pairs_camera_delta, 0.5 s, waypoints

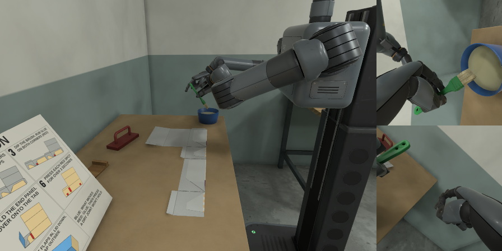R 50 -210 1379, -17 92 36, -99 -15 -6, 0, tips 35 77 94, 30 110 121, 6 40 65, -13 37 59. L 61 -166 1215, -72 50 48, -34 35 -87, 8, tips 17 -34 123, 24 -57 125, 6 -58 124, -14 -43 56. Base. Camera 440, -1 -93 -37

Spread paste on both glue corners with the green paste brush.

R: position x=+0 y=+0 z=+1 thumb thumb_x=+1 thumb_y=+0 thumb_z=+1 index index_x=+0 index_y=+0 index_z=+0 middle middle_x=+0 middle_y=+0 middle_z=+0 ring ring_x=+0 ring_y=+0 ring_z=+0 | L: position x=+13 y=+55 z=+26 rotation rx=+0.0 ry=+0.0 rz=+0.1 grip=-8 thumb thumb_x=+2 thumb_y=-19 thumb_z=-7 index index_x=-1 index_y=+11 index_z=-4 middle middle_x=+0 middle_y=+8 middle_z=-3 ring ring_x=+0 ring_y=+0 ring_z=+0 | base forward=+0 left=+0 turn_left=+0.0
